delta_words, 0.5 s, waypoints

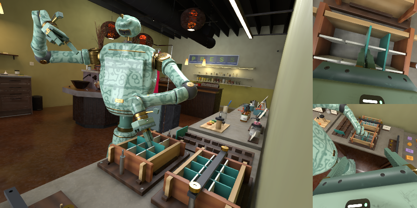R -438 -84 820, 75 62 -24, -15 -19 -97, 110. L 7 319 692, 44 84 -31, -59 0 -81, 4. Base. Camera 1245, 2 18 98, 100 -10 0

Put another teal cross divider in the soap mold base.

R right 0 L down 17 tipaway 0 close 4 B500500500
